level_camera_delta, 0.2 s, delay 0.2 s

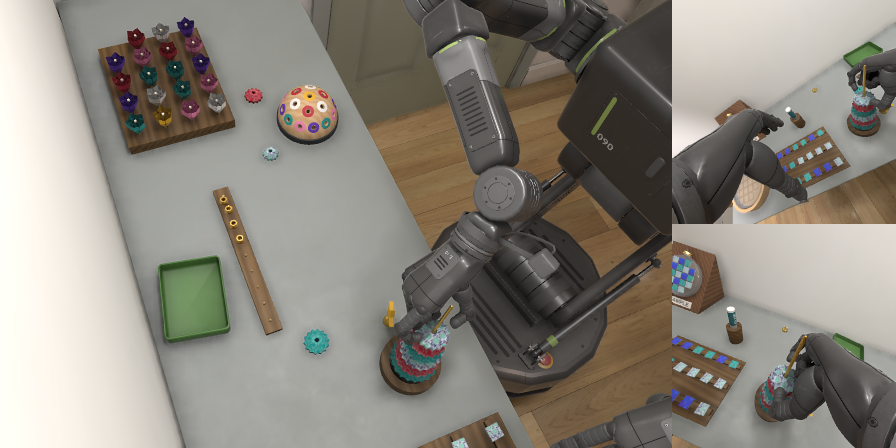R 214 807 268, 15 91 -38, -92 -1 -39, 27, tips 17 17 107, 16 76 108, 6 44 66, -10 41 59, -21 41 54. L 364 685 118, -3 100 8, 92 0 39, 96, tips 15 12 123, 21 -106 124, 4 -106 125, -13 -107 122, -28 -104 102. Camera 978, 8 88 47, 100 -9 0

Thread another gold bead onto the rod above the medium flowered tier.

R499494500500500500508t499494504i499506505m500500507r500499506l500499504 L500500500
